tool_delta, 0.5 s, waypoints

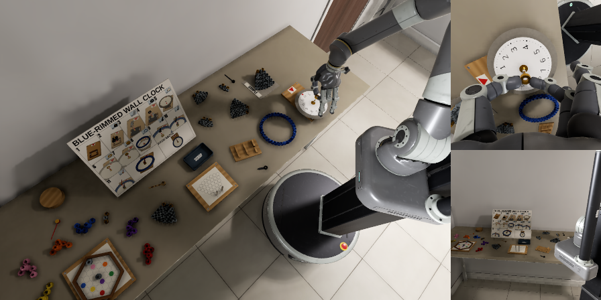R 513 956 754, 2 100 -8, 29 -9 -95, 14, tips 0 -20 158, 30 94 176, 0 17 160, -30 94 177. Base. Camera 1049, 7 90 43, 100 -8 0

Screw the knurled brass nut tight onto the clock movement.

R500497534502500501486t500506496i500500500m500489495r500500500 B500500500
